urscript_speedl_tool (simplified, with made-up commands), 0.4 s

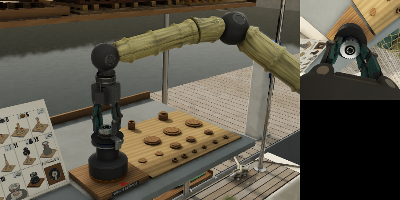R -135 479 1060, -1 100 0, 94 1 -33, 53. Camera 684, 0 34 94, 100 -1 0

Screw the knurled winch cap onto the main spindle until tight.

speedl(in_tool([-0.002, 0.002, 0.001, -0.01, 0.03, 2.12]), a=5)
rq_move(148)
